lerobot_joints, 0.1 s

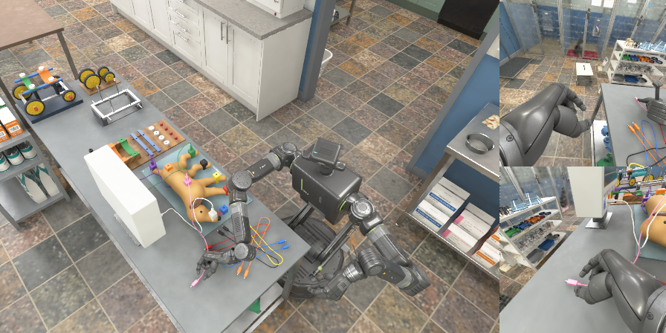R joints 112 2 -111 63 -126 89 -16, 731 -63 51, 70 7 -71, 11 -99 0, 9, tips 14 30 124, 15 64 126, 6 43 74, -10 40 66, -21 39 60. L joints 89 75 -36 113 89 -78 72, 502 302 251, 23 -62 -75, -94 -34 -1, 9, tips 15 -30 124, 15 -64 125, 6 -43 74, -10 -40 66, -22 -39 60. Torso joints 152. Base. Camera 1024 460 1446, -46 -45 -76, -74 67 5
{"right_j1.pos": 111.7, "right_j2.pos": 1.9, "right_j3.pos": -110.7, "right_j4.pos": 63.1, "right_j5.pos": -126.5, "right_j6.pos": 89.1, "right_j7.pos": -15.8, "right_grip.pos": 10, "right_thumb_x.pos": 14.4, "right_thumb_y.pos": 29.5, "right_thumb_z.pos": 124.5, "right_index_x.pos": 15.3, "right_index_y.pos": 64.0, "right_index_z.pos": 125.5, "right_middle_x.pos": 6.4, "right_middle_y.pos": 43.3, "right_middle_z.pos": 74.0, "right_ring_x.pos": -9.7, "right_ring_y.pos": 40.1, "right_ring_z.pos": 65.8, "right_little_x.pos": -21.4, "right_little_y.pos": 39.2, "right_little_z.pos": 59.6, "left_j1.pos": 89.3, "left_j2.pos": 75.1, "left_j3.pos": -35.9, "left_j4.pos": 113.2, "left_j5.pos": 88.5, "left_j6.pos": -77.7, "left_j7.pos": 71.8, "left_grip.pos": 9, "left_thumb_x.pos": 15.0, "left_thumb_y.pos": -29.6, "left_thumb_z.pos": 124.5, "left_index_x.pos": 15.2, "left_index_y.pos": -64.0, "left_index_z.pos": 125.3, "left_middle_x.pos": 6.2, "left_middle_y.pos": -43.3, "left_middle_z.pos": 74.4, "left_ring_x.pos": -9.8, "left_ring_y.pos": -40.0, "left_ring_z.pos": 66.1, "left_little_x.pos": -21.5, "left_little_y.pos": -39.0, "left_little_z.pos": 59.9, "t1.pos": 151.9, "forward.pos": 0.0, "left.pos": 0.0, "turn_left.pos": 0.0}

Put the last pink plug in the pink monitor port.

{"right_j1.pos": 111.3, "right_j2.pos": 1.6, "right_j3.pos": -110.9, "right_j4.pos": 62.5, "right_j5.pos": -126.7, "right_j6.pos": 88.5, "right_j7.pos": -15.9, "right_grip.pos": 10, "right_thumb_x.pos": 14.6, "right_thumb_y.pos": 29.6, "right_thumb_z.pos": 124.5, "right_index_x.pos": 14.4, "right_index_y.pos": 64.3, "right_index_z.pos": 125.1, "right_middle_x.pos": 6.4, "right_middle_y.pos": 43.8, "right_middle_z.pos": 73.6, "right_ring_x.pos": -9.7, "right_ring_y.pos": 40.0, "right_ring_z.pos": 65.4, "right_little_x.pos": -20.7, "right_little_y.pos": 39.2, "right_little_z.pos": 59.1, "left_j1.pos": 89.2, "left_j2.pos": 75.2, "left_j3.pos": -35.9, "left_j4.pos": 113.2, "left_j5.pos": 88.6, "left_j6.pos": -77.6, "left_j7.pos": 71.7, "left_grip.pos": 10, "left_thumb_x.pos": 15.3, "left_thumb_y.pos": -29.0, "left_thumb_z.pos": 124.7, "left_index_x.pos": 15.3, "left_index_y.pos": -64.9, "left_index_z.pos": 125.4, "left_middle_x.pos": 6.2, "left_middle_y.pos": -43.3, "left_middle_z.pos": 74.5, "left_ring_x.pos": -9.9, "left_ring_y.pos": -40.1, "left_ring_z.pos": 66.4, "left_little_x.pos": -21.3, "left_little_y.pos": -39.0, "left_little_z.pos": 60.2, "t1.pos": 151.9, "forward.pos": 0.0, "left.pos": -0.2, "turn_left.pos": 0.0}
